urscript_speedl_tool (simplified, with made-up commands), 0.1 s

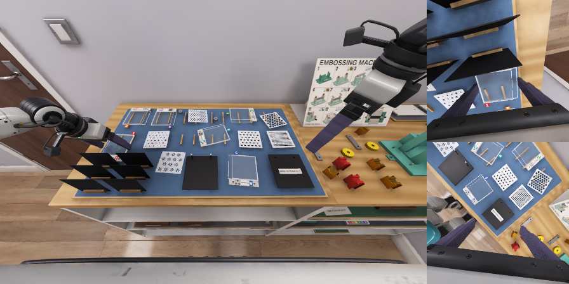R 295 272 257, -5 100 7, 76 0 65, 128. L -414 467 370, 3 94 34, -100 0 8, 111. Base. Head 0 50. Camera 1354, 0 77 64, 100 0 0

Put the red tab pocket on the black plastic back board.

right: speedl(in_tool([0.000, 0.000, 0.000, 0.00, 0.00, 0.00]), a=5)
right: rq_move(0)
left: speedl(in_tool([-0.052, -0.029, -0.164, -0.01, 0.07, -0.31]), a=5)
left: rq_move(42)
set_base([0.000, 0.000, 0.00])
set_head([0.00, 0.00])
